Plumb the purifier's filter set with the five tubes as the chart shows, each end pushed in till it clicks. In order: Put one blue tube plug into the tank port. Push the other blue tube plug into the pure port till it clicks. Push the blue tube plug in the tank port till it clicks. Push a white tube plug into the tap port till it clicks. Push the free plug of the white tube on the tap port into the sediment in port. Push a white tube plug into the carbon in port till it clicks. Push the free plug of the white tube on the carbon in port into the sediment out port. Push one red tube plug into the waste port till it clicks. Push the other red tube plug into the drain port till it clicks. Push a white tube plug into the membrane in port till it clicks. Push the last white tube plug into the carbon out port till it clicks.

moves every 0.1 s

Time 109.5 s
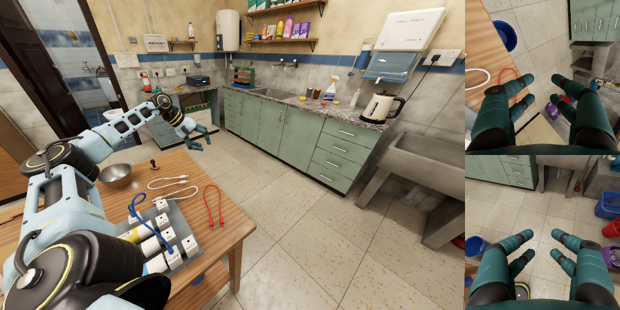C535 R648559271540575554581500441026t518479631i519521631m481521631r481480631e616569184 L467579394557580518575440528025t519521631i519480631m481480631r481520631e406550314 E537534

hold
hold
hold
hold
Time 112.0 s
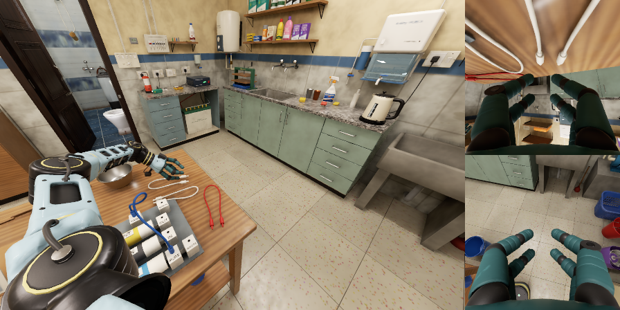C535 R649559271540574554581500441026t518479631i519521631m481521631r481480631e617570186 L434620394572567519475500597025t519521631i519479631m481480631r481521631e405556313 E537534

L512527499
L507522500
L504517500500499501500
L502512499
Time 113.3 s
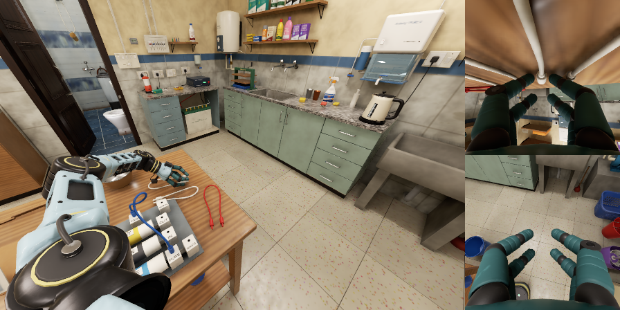C535 R649559272540574554581500441026t518479631i519521631m481521631r481480631e617570186 L438630394571567520474500596020t518516631i519480631m481484631r481515631e408558317 E537534

L500501500501500500500t500495500i500505500m500505500r500494500
Lt500494500m500505500r500494500
Lt500494500i500501500m500505500r500494500
Lt500494500m500505500r500494500
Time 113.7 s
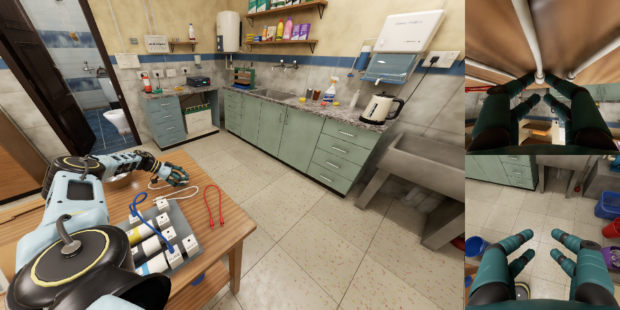C535 R649559272540574554581500441026t518479631i519521631m481521631r481480631e617570187 L438630394571567520474500596012t518510632i519481632m481490631r481509631e408558316 E537534

Lt500500499m500505500
Lt500498499i500503499m500501500r500498499
Lt500488494i500519493m500515492r500484491
Lt500478488i500533483m500529481r500471480
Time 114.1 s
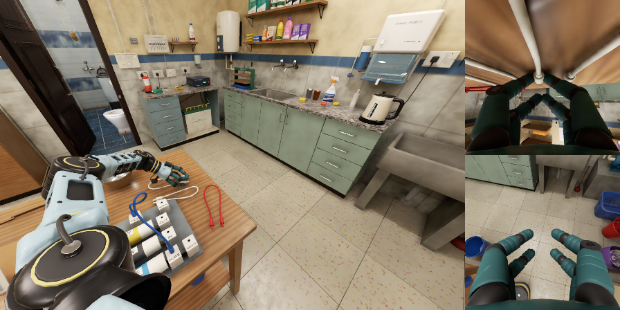C535 R649559272540574554581500441026t518479631i519521631m481521631r481480631e617570186 L438630394571567520474499596010t518507631i519481631m481493631r481505631e408558316 E537534

Lt500473482i500542473m500536471r500464470
Lt500475484r500465471
hold
Li500541474m500535473
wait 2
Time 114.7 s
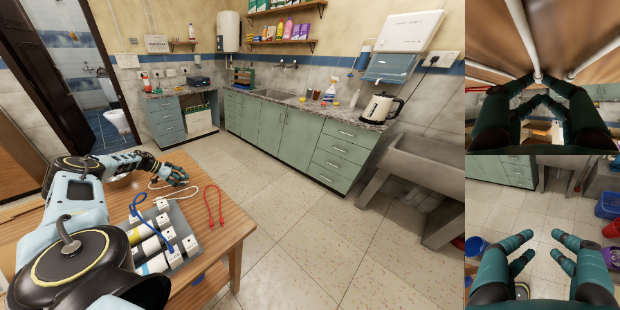C535 R649559271540574554581500441026t518479631i519521631m481521631r481480631e617570186 L438630394571567520474499596007t518505630i519482631m481494630r481504630e408558316 E537534

Lt501477487m500500498r500493495
Lm500491501r500486492
Lm500491501
Lm500490501r500486492
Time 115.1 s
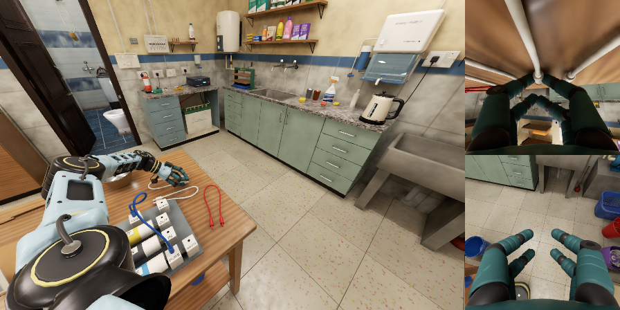C535 R649559271540574554581500441026t518479631i519521631m481521631r481480631e617570186 L438630394571567520474499596007t519506630i519482631m481483632r481495625e408558316 E537534

Lm500490500r500489492
Lm500490500r500492493
Lm500490500r500495494
Lt500476486m500489500r500496495
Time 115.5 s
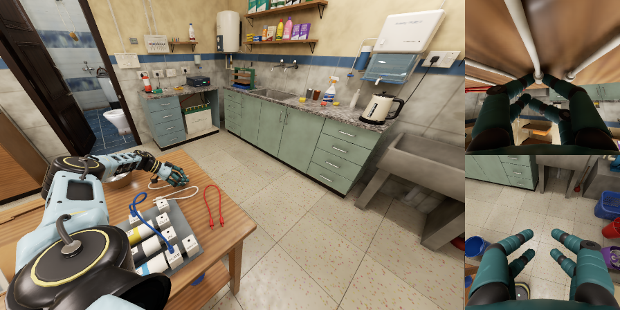C535 R649559271540574554581500441026t518479631i519521631m481521631r481480631e617570186 L438630394571567520474499596007t519506630i519482631m481472632r481486617e408558316 E537534

hold
hold
hold
L500487499
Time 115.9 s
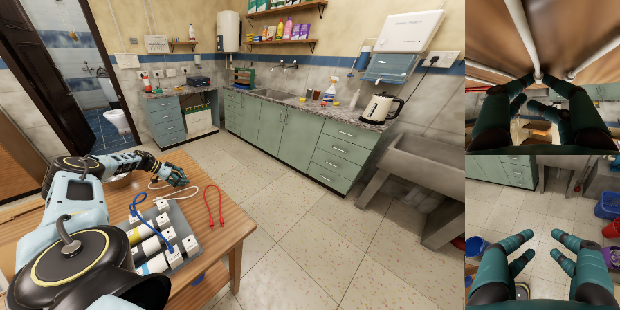C535 R649559271540574554581500441026t518479631i519521631m481521631r481480631e617570186 L438630394571567520474499596007t519506630i519482631m481465632r481484615e408558316 E537534

L501471499
L506453499
L511442498
L516437498
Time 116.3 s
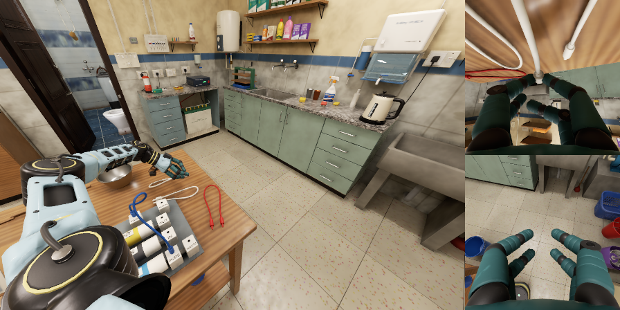C535 R649559271540574554581500441026t518479631i519521631m481521631r481480631e617570186 L440616394571567520473499596007t519506631i519483631m481465632r481484615e403555311 E537534

L518435499
L519436499
L519436499
L520436498e500498500
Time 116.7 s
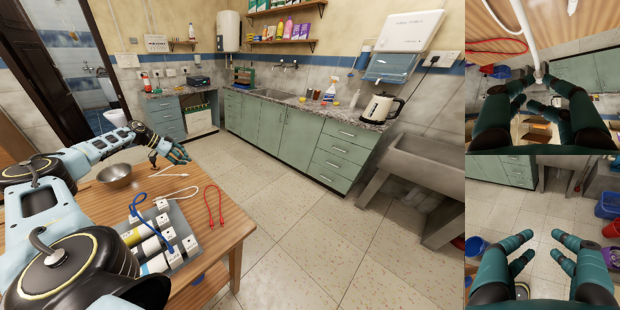C535 R649559271540574554581500441026t518479631i519521631m481521631r481480631e617570186 L446595394571567520473499596007t519506631i519483631m481465632r481484615e400553307 E537534

L521436498e503498504
L522437498e505497508
L523437499
L524438498
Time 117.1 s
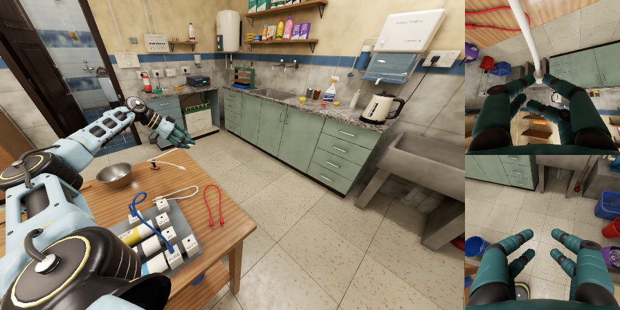C535 R649559271540574554581500441026t518479631i519521631m481521631r481480631e617570186 L454573394571567520474499596007t519506631i519483631m481465632r481484615e401552308 E537534

L525438498
L527441498
L529445498
L529456498e518488516
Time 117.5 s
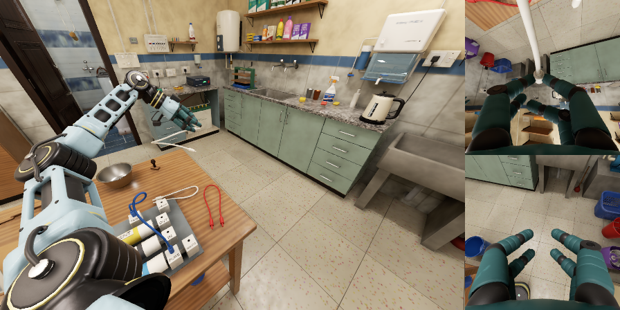C535 R649559271540574554581500441026t518479631i519521631m481521631r481480631e617570186 L462554394571567520474499596007t519506631i519483631m481465632r481484615e406549314 E537534

L527467497e514488511
L518480497
L509490498500500499500
hold
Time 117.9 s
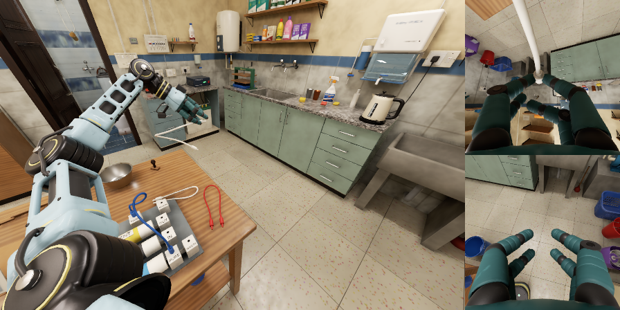C535 R649559271540574554581500441026t518479631i519521631m481521631r481480631e617570186 L468549394571567520474499596007t519506631i519483631m481465632r481484615e409546317 E537534

L500499499
hold
hold
hold
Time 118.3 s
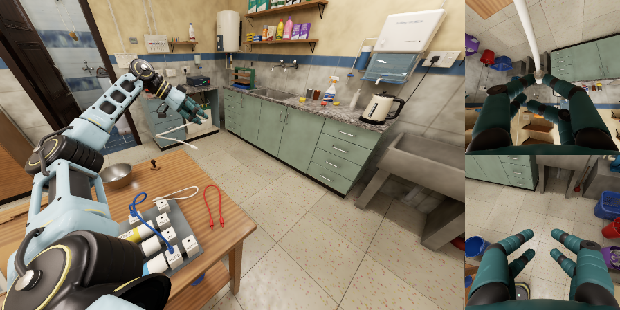C535 R649559271540574554581500441026t518479631i519521631m481521631r481480631e617570186 L468548394572567520474500596007t519506631i519483631m481465632r481484615e409546317 E537534

hold
B500499503
B502498509
B504496518
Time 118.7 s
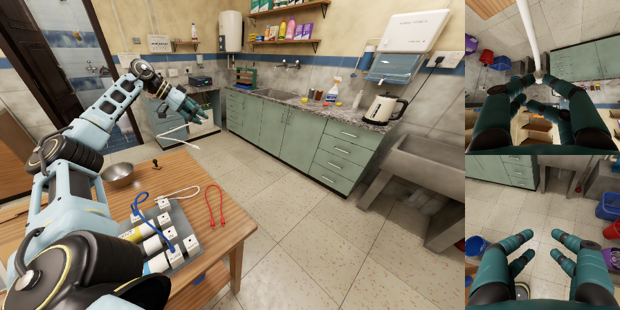C535 R649559271540574554581500441026t518479631i519521631m481521631r481480631e617570185 L468548394572567520474500596007t519506631i519483631m481465632r481484615e410546318 E537534

B505494526
B506493535
B508491542
B510490550
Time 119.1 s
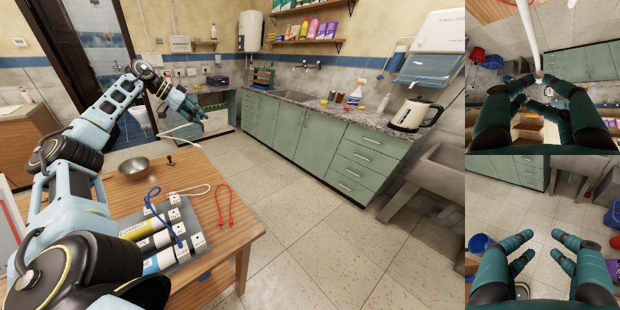C535 R649559271540574554581500441026t518479631i519521631m481521631r481480631e616570184 L468549394572567520474500596007t519506631i519483631m481465632r481484615e411546319 E537534

B511488556
B512487562
B513486568
B514485573
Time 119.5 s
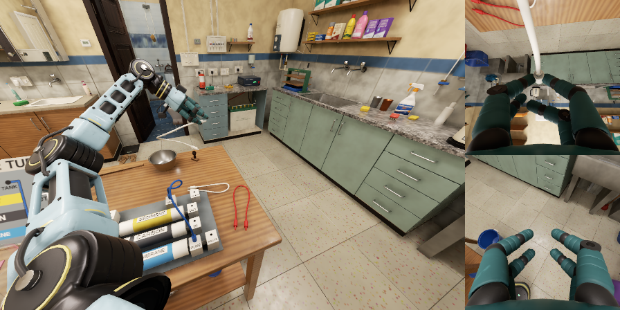C535 R649559271540574554581500441026t518479631i519521631m481521631r481480631e615570183 L468548394572567520474500596007t519506631i519483631m481465632r481484615e411546320 E537534

B515484576
B516484579
B516484581
B516483582
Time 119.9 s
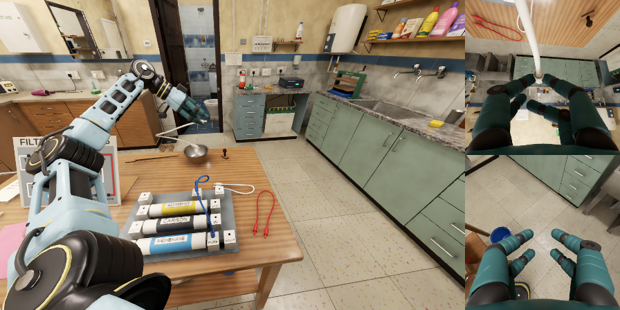C535 R649560271540575554581500441026t518479631i519521631m481521631r481480631e614570182 L469548394572567520474500596007t519506631i519483631m481465632r481484615e411546320 E537534

B516483582
B516483582
B516484581
B515484578
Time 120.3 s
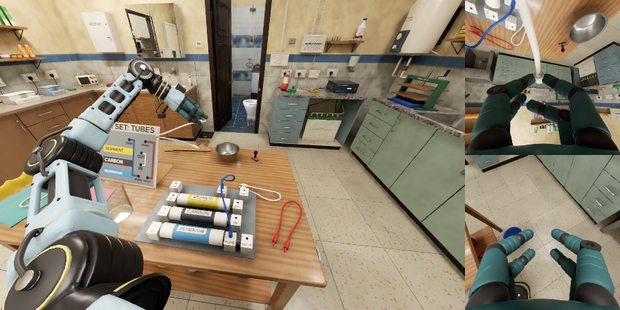C535 R649559271540574554581499441026t518479631i519521631m481521631r481480631e615570182 L468548394572566520474500596007t519506631i519483631m481465632r481484615e412546320 E537534

B514485574
B514485570
B513486565
B512487559
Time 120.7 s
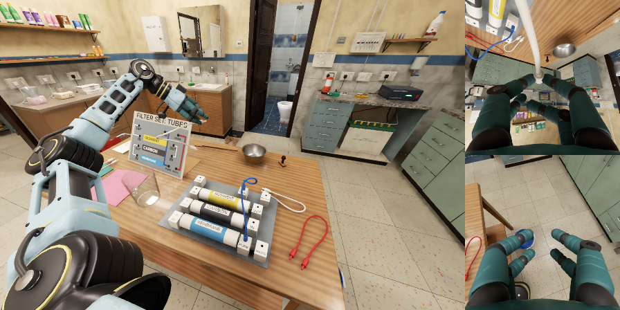C535 R649560271540575554581500441026t518479631i519521631m481521631r481480631e615570183 L468548394572567520474500596007t519506631i519483631m481465632r481484615e410546319 E537534

B510489553
B509491547
B507492539
B506493530
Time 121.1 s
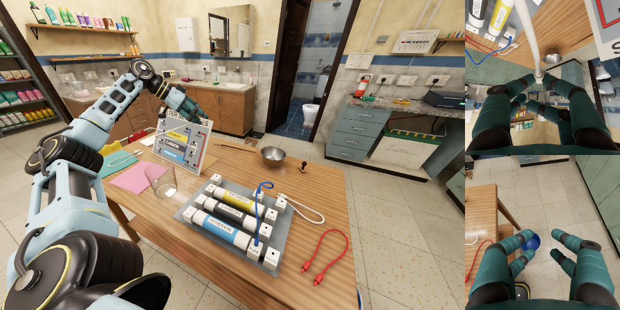C535 R649559271540574554581500441026t518479631i519521631m481521631r481480631e616570184 L468549394572567520474500596007t519506631i519483631m481465632r481484615e410546318 E537534

B504495522
B503497514
hold
hold
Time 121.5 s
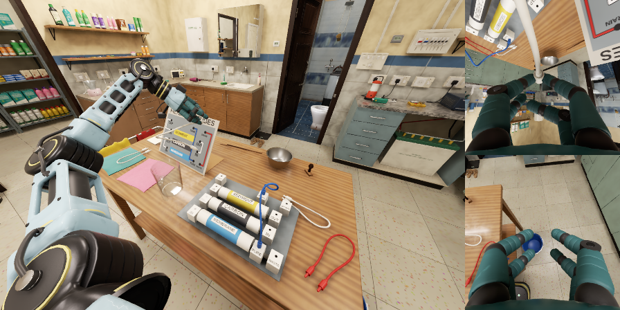C535 R649559271540574554581500441026t518479631i519521631m481521631r481480631e617570186 L468548394572567520474500596007t519506631i519483631m481465632r481484615e409546317 E537534

hold
hold
hold
hold
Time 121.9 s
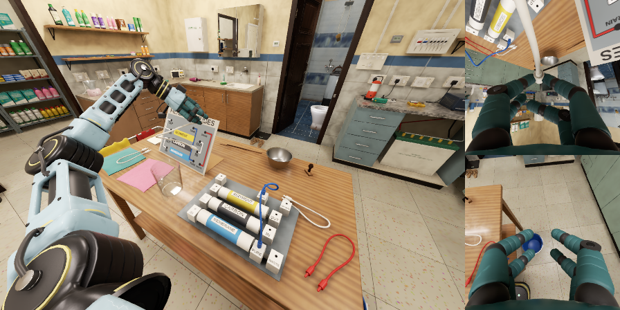C535 R649559271540574554581500441026t518479631i519521631m481521631r481480631e617570186 L468548394572567520474500596007t519506631i519483631m481465632r481484615e409546317 E537534

hold
hold
hold
hold
hold
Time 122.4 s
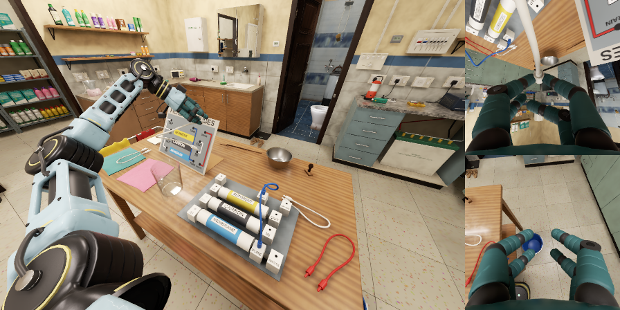C535 R649559271540574554581500441026t518479631i519521631m481521631r481480631e617570186 L468549394572567520474500596007t519506631i519483631m481465632r481484615e409546317 E537534

L502483498502502501500
L504467498504505504500
L509458497510511509500
L515460497515518515500
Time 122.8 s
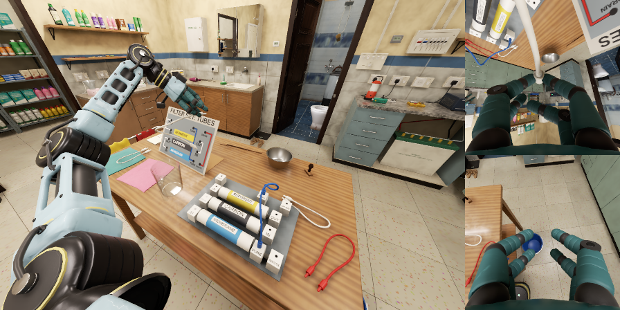C535 R649559271540574554581500441026t518479631i519521631m481521631r481480631e617570186 L470539394569570519482492598007t519506631i519483631m481465632r481484615e414543320 E537534

L519471496519523518500
L521482495521525520500
L521495495522525521500
L520506495522525521500
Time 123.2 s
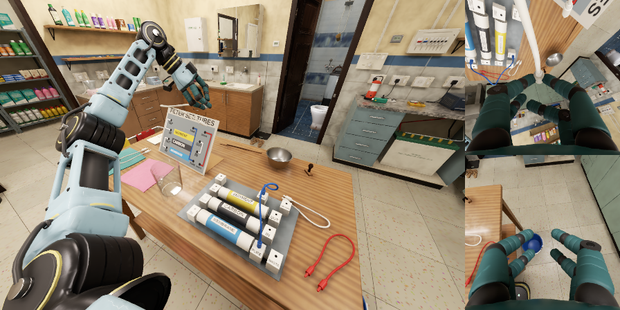C535 R649559271540574554581500441026t518479631i519521631m481521631r481480631e617570186 L476534393557580518514469594007t519506631i519483631m481465632r481484615e422536325 E537534

L519516495522526520500
L518523496521526520500
L516529496521526520500
L514534496521525520500
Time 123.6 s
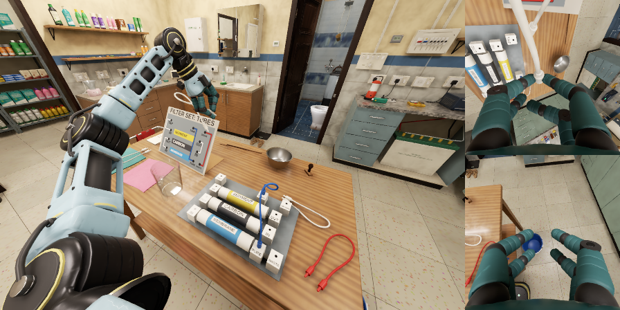C535 R649559271540574554581500441026t518479631i519521631m481521631r481480631e617570186 L482542392543587524548455575007t519506631i519483631m481465632r481484615e424537326 E537534

L513538496522525520500
L512540496522526520500
L510543496521526520500
L509546496521526520500
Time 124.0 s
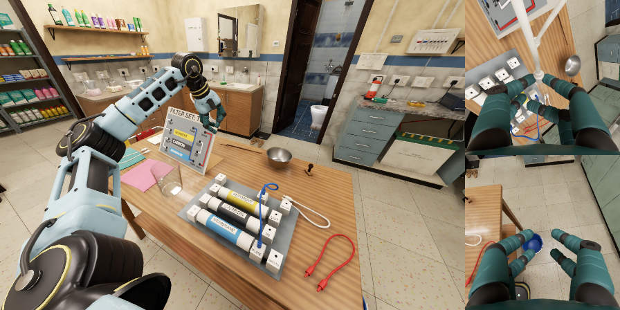C535 R649559271540574554581500441026t518479631i519521631m481521631r481480631e617570186 L486556392531589535577455545007t519506631i519483631m481465632r481484615e420541325 E537534

L508550496521526520500
L507553496521526520500
L507557496521526520500
L506561496521526520500
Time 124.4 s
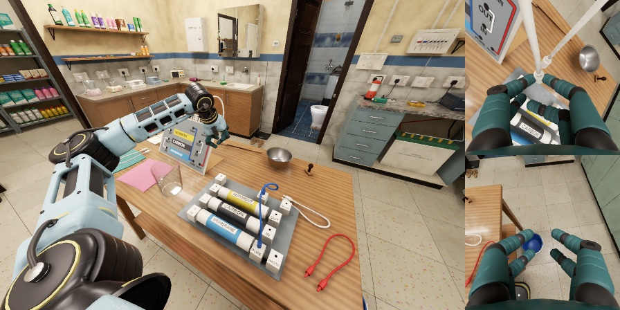C535 R649559271540574554581500441026t518479631i519521631m481521631r481480631e617570186 L488574391522585548595470510007t519506631i519483631m481465632r481484615e416547323 E537534

L505565496521525520500
L504568497520524519500
L503570497518522516500e494511496
L502568497514518514500e497510499
